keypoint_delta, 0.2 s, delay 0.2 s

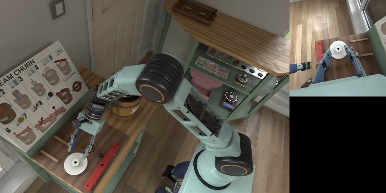R -153 839 328, -30 82 -48, -91 -8 42, 55. Base. Camera 1749, 12 78 61, 99 -16 0

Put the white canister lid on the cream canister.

R486527482498493490498504510 B500500500
